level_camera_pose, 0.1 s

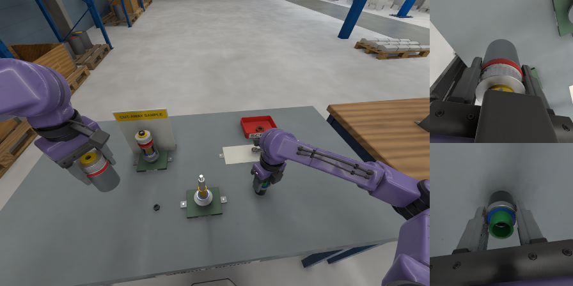R 168 543 320, 0 100 0, 89 0 46, 40. L -283 342 244, 0 100 0, 51 0 86, 55. Base. Head -7 46. Camera 588, 0 72 70, 100 0 0
R542636330500600500589500546040 L429585311500600500551500586055 B500500500 E500500

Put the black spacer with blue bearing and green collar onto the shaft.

R542630330500600500589500546030 L429585311500600500551500586045
